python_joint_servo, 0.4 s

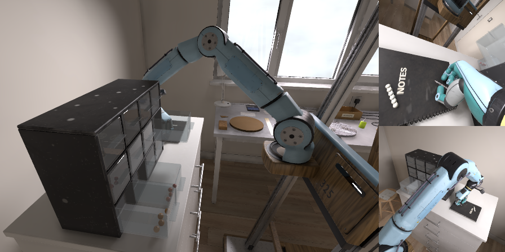R joints 24 46 12 83 2 87 -163, 738 -199 15, 1 0 -100, -86 50 -1, 7, tips 17 31 106, 18 63 108, 6 44 74, -10 40 66, -21 39 60. Torso joints 646. Camera 502 586 463, 13 -88 -45, -99 -15 1
arm.servo_j([0.412, 0.799, 0.205, 1.453, 0.033, 1.515, -2.849])
arm.gripper.move(0.007)
arm.move_thumb(0.017, 0.031, 0.106)
arm.move_index(0.018, 0.063, 0.108)
arm.move_middle(0.006, 0.044, 0.074)
arm.move_ring(-0.010, 0.040, 0.066)
arm.move_little(-0.021, 0.039, 0.060)
torso.move(0.646)

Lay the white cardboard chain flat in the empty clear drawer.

arm.servo_j([0.412, 0.813, 0.206, 1.455, 0.031, 1.498, -2.850])
arm.move_index(0.018, 0.062, 0.108)
arm.move_middle(0.007, 0.044, 0.074)
